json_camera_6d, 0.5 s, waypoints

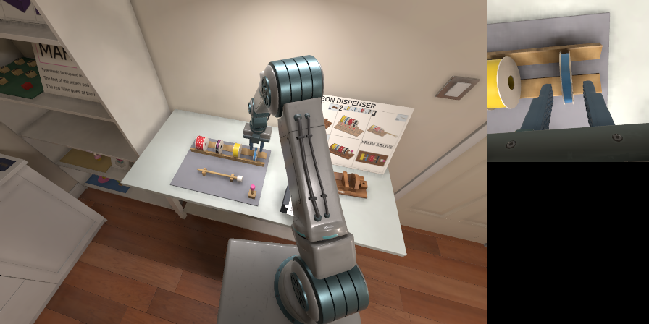R 59 -63 895, 0 60 80, 97 21 -15, 34. Base. Camera 1568, 0 -60 -80
{"arm": {"position": [0.059, -0.063, 0.895], "rotation": [0.256, -0.773, 0.580, 0.967, 0.206, -0.152], "gripper": 0.034}, "base": [0.000, 0.000, 0.000]}

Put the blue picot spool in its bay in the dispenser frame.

{"arm": {"position": [0.059, -0.050, 0.913], "rotation": [0.257, -0.776, 0.577, 0.966, 0.208, -0.151], "gripper": 0.034}, "base": [0.000, 0.000, 0.000]}
